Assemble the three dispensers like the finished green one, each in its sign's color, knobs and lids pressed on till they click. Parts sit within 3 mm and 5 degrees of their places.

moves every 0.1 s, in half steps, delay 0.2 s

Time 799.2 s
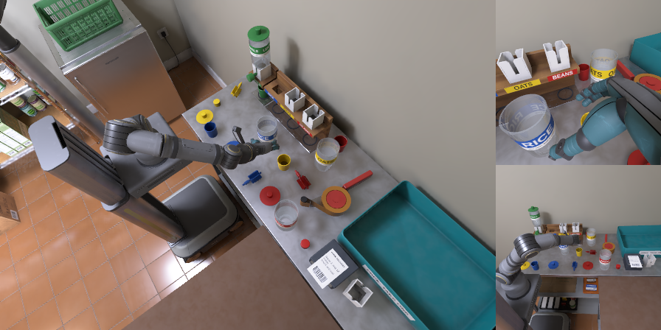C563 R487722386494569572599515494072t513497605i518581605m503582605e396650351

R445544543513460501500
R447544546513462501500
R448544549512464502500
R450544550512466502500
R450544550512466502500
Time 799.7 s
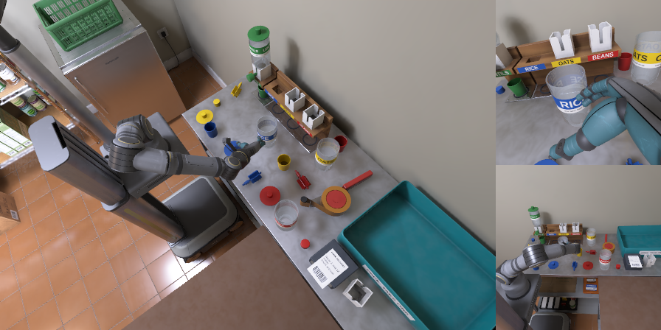C563 R473731394469560574595514528072t513497605i518581605m503582605e397659343

R450544550512464502500
R451544548512464502500
R450544550512464500500
R450544550512464500500
R448544549512464500500e535552499
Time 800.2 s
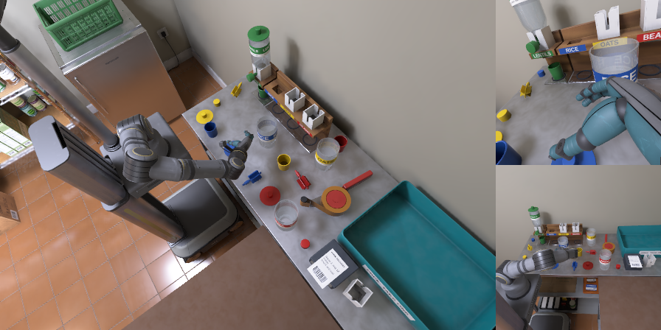C563 R460741405448552568583511555072t513497605i518581605m503582605e403669340

R448544549512464502500
R448544549512466502500
R449544552511466501500
R450540550512466500500
R465528535509476500500
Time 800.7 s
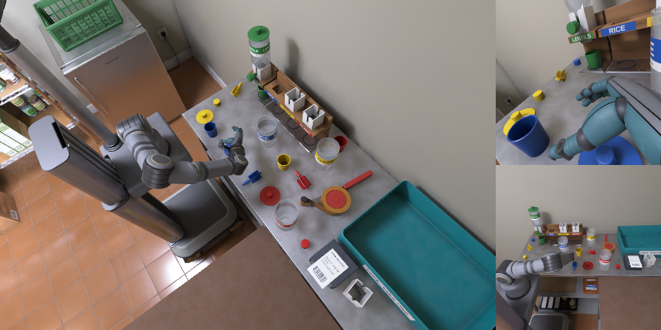C563 R447751416430545556564505577072t513497605i518581605m503582605e412681340

R484514516504488500500
hold
hold
hold
R481502514
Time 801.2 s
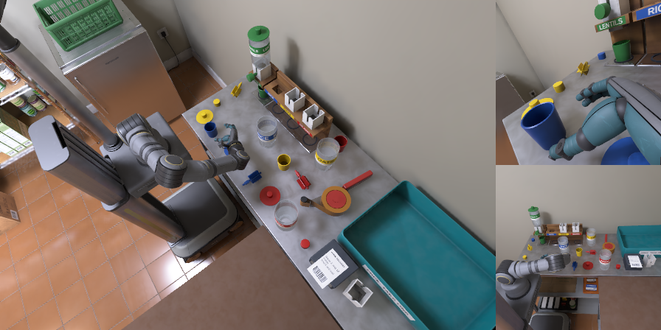C563 R440757422422542546551500586072t513497605i518581605m503582605e418688343

R462506527
R450508532
R454508530
R459508525
R464506524t500502500i500498500m500497500
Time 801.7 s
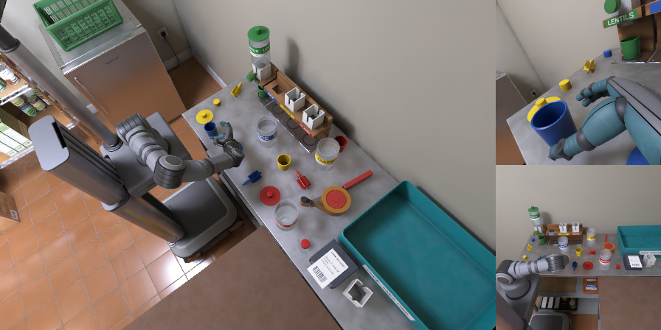C563 R433758427422542546551500586072t513497605i518581605m503582605e417688342

R475504516t500504500i500495500m500495500
Rm500495500
Rt500503500i500496500m500495500
Rt500503500i500495500m500495500
Rt500503500m500495500
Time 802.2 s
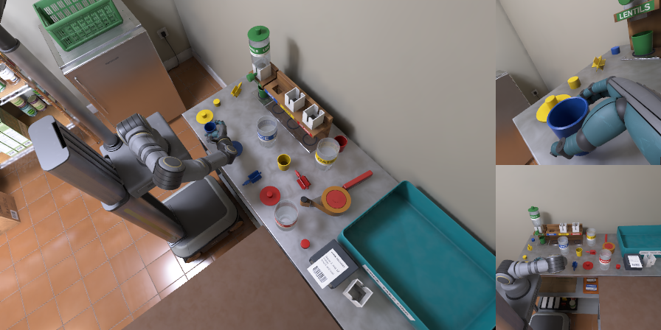C563 R427759430422542546551500586064t513501605i518577605m503577605e416688342

Rt500503500i500496500m500495500
Rt500503500i500495500m500495500
Rt500503500i500495500m500495500
Rt500503500i500495500m500495500
Rt500503500i500495500m500495500
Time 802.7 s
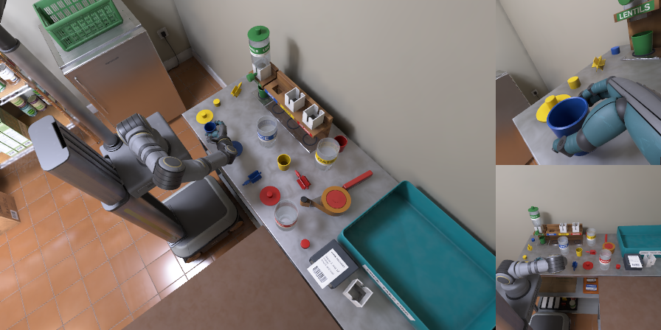C563 R427759430422542546551500586053t513505605i518570605m504570605e416688342

Rt500499500i500499500m499500500
Rt500505500i500497500m500499500
Rt500511499i500495499m500498499
R502496501498502499500t501515499i500492499m500496499
R510478503495510497500
R522460505489520496500t501514499i500490499m500493499
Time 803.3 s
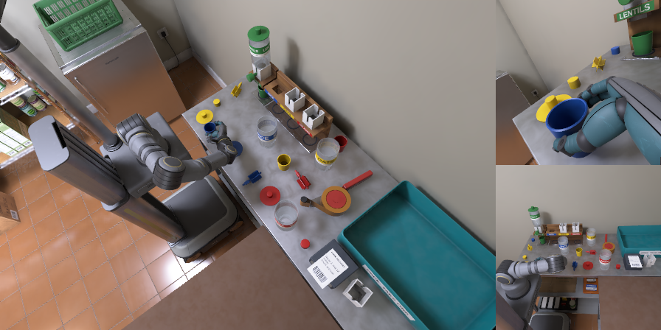C563 R427759430422542546551500586049t513506605i518567605m503567605e416688342

R535462508482534495500
R546476512476544494500
R552488513474552493500t501515499i499490499
R554492514473554492500
R553494516473554492500
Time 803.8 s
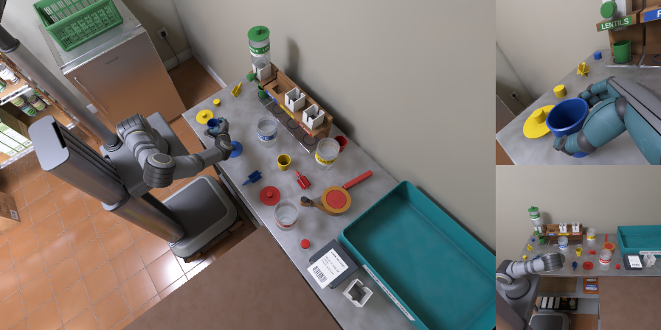C563 R433753432433550555566506575047t513506604i518567605m503566605e411679340

R553494516471554491500
R553494516472554489500
R555492516474554490500
R557494517474556490500
R558494518475556491500
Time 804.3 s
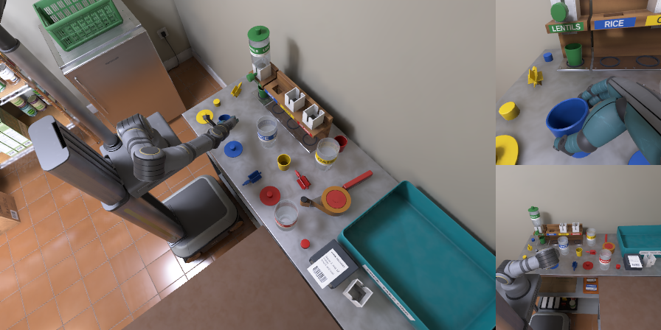C563 R446752436463567564592514538047t513506605i517567605m503566605e408670342

R560494519478556490500
R565492520482558488500
R570494522487558486500
R573494524494558485500
R576496524510554482500
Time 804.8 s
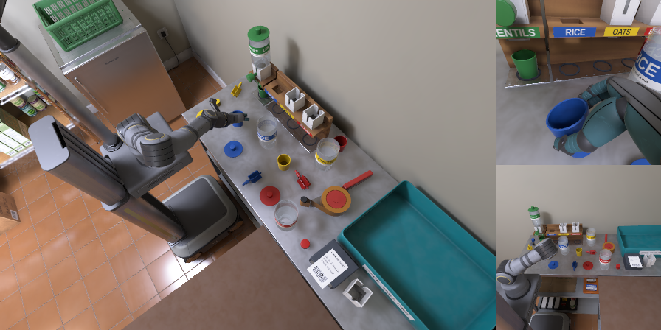C563 R461751439497580559599510492047t513506605i517567605m503566605e416667351

R577498522524546477500
R573500517540532474500e533588498
R567502514548520471500e520600481
R559504512552514472500e510604474
R553504511551510473500e503606479
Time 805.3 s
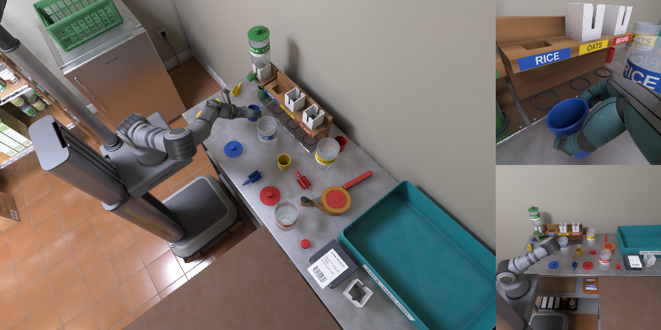C563 R479750445532572562589499455047t513506605i517567605m503566605e428678360

R535504508536506481500e501574487
hold
hold
hold
hold
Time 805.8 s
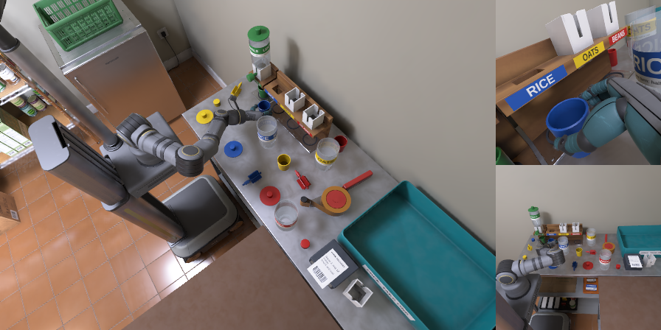C563 R490750447547543577585500448047t513506605i517567605m503566605e429696356

R524508518
R550516534
R564520545498500499500
R561520543
R554516539
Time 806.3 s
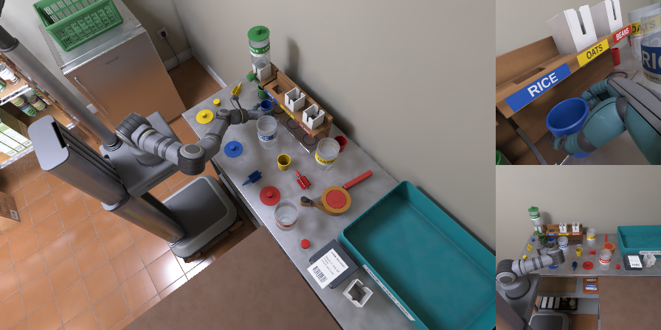C563 R493751450547542577586500448047t513506605i517567605m503566605e431698359

R547516535e515524540
R531516522e510520528
R515516510e505518516
R504512502
R500512500
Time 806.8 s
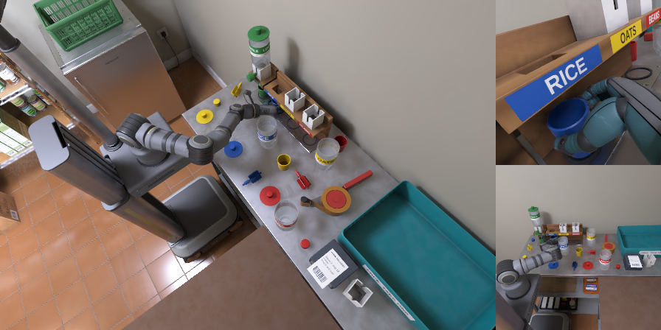C563 R505756458547543577586499448047t513506605i517567605m503566605e435703370

hold
hold
hold
Rt500508500i500495500m500497500
Rt499500500i500499500m500499500
Rt500499500i500501500m500501500
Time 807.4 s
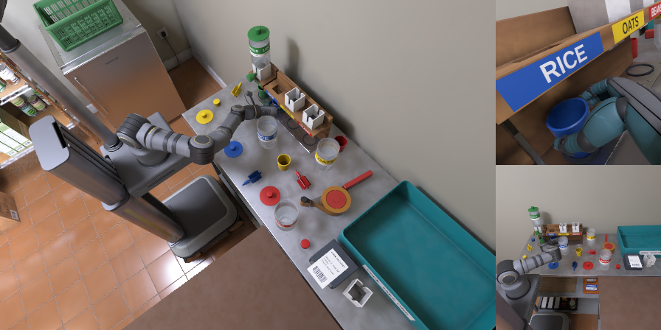C563 R506758459547543577586499448048t513506605i518567606m503566605e436704371

Rt500499500i500502500m500502500
R500500500t500498500i500502500m500503500
Rt500498500i500503500m500503500
Rt500493500i500510500m500511500
Rt500495500
Rt500498500
hold
R494494490
